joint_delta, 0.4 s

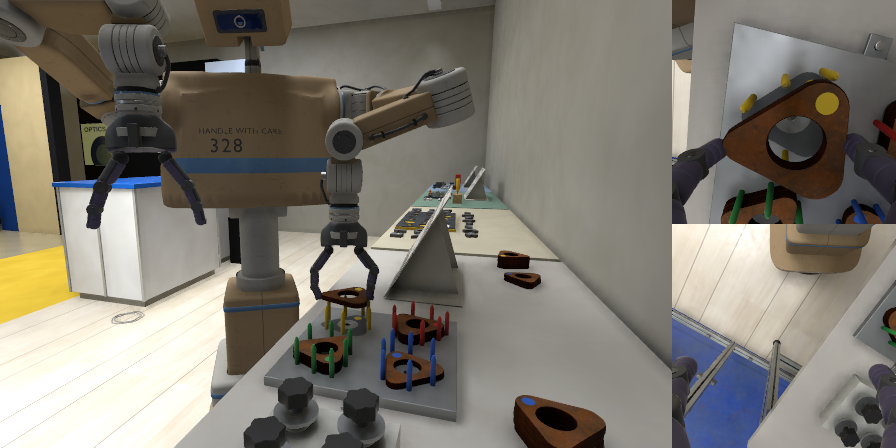R joints 115 19 -101 102 -83 22 82, 375 -164 267, 0 0 -100, 0 100 0, 126, tips 0 -74 146, 0 74 147. L joints 92 18 -113 124 -70 -12 90, 267 161 85, 0 -1 -100, 25 97 -1, 87, tips 0 53 146, 0 -51 147. Torso joints 614. Base. Camera 984 -7 352, -96 21 -17, 21 98 0

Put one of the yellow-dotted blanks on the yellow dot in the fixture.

Ri500500500 L452494477456520458462485t500480499i500529497 B500500500
